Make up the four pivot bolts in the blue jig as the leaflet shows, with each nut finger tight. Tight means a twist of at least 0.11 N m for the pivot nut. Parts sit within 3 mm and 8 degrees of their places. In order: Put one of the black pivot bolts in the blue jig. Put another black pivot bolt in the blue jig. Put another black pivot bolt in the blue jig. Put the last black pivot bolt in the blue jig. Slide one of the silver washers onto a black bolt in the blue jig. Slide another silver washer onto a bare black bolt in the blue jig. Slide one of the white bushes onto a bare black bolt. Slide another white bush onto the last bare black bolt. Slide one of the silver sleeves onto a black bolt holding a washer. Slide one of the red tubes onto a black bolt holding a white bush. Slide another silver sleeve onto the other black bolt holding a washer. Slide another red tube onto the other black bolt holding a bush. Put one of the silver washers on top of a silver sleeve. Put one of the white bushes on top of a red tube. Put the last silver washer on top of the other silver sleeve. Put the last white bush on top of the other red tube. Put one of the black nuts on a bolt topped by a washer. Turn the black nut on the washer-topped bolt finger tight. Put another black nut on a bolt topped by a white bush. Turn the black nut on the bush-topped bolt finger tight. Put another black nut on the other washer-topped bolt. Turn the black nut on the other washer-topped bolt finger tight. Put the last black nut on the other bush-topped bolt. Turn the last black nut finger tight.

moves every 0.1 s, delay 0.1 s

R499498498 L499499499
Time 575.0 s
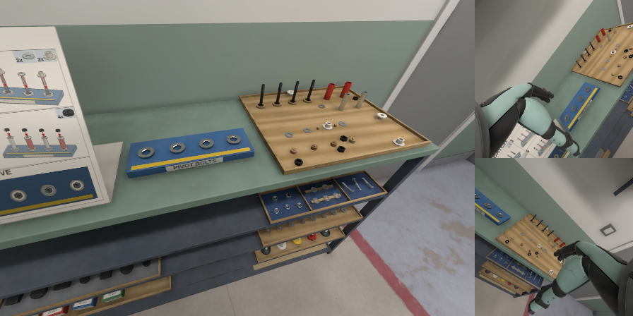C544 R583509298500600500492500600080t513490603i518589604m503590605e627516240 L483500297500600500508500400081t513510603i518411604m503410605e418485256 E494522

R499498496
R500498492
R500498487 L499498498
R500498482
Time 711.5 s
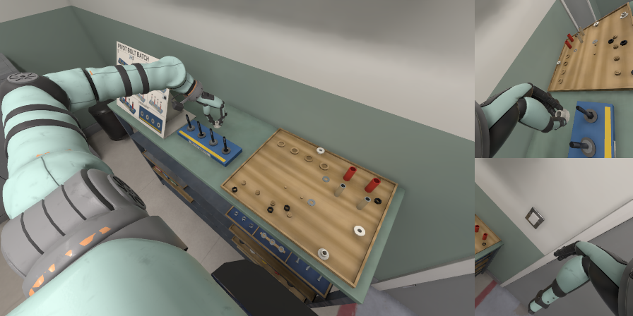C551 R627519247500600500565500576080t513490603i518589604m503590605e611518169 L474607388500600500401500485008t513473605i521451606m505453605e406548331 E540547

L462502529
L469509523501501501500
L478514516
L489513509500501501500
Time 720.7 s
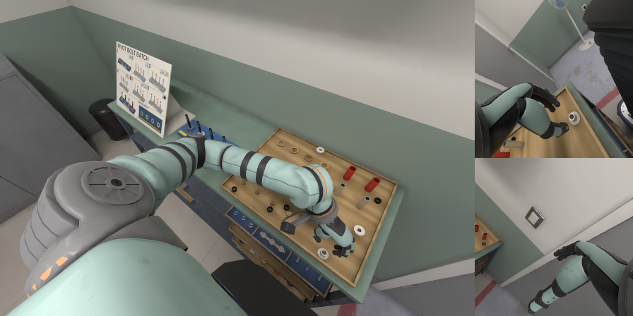C551 R627519247500600500565500576080t513490603i518589604m503590605e610518169 L550630286500600500417499556030t513482604i520440605m505440605e469595336 E540547

L499505500
hold
hold
hold
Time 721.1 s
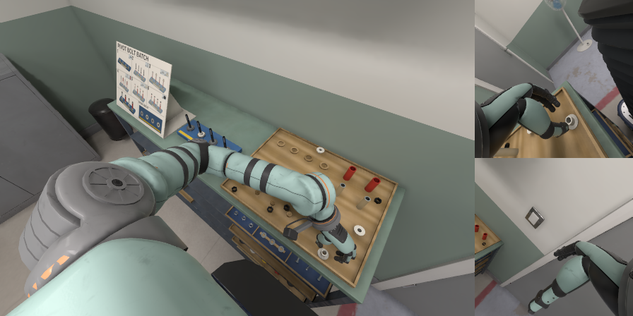C551 R627519247500600500565500576080t513490603i518589604m503590605e611518169 L550632285500600500418500557030t513482604i520440605m505440605e469596335 E540547

hold
hold
L498499500
L498499501
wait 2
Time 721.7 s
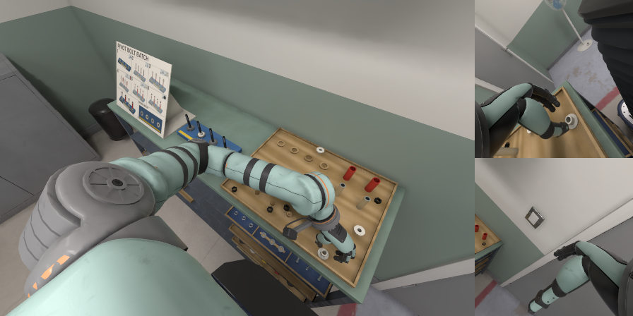C551 R627519247500600500565500576080t513490603i518589604m503590605e611518169 L550632286500600500418500557030t513482604i520440605m505440605e469596335 E540547

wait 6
L498504500
L498510501
L499513501
L499514500
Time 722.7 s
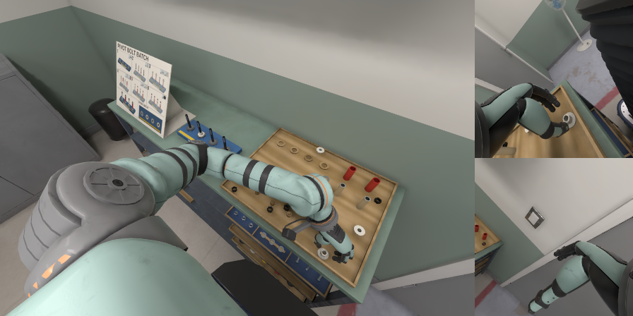C551 R627519247500600500565500576080t513490603i518589604m503590605e611518169 L550635286500600500418500557030t513482604i520440605m505440605e468598334 E540547

L499510500
L499505500500500500500
hold
hold
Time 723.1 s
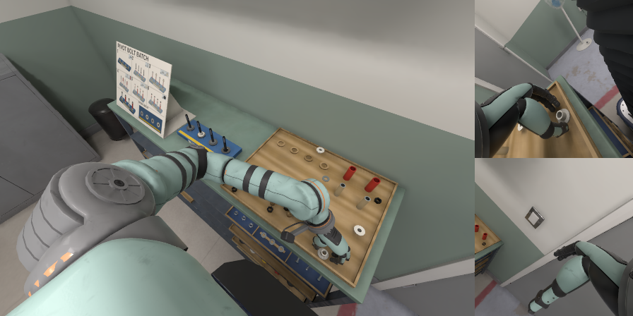C551 R627519247500600500565500576080t513490603i518589604m503590605e611518169 L550640286500600500418500557030t513482604i520440605m505440605e467599333 E540547

hold
Lt500495500i500504500m500505500
hold
Li500504500m500506500
Lt500496500i500504500m500506500
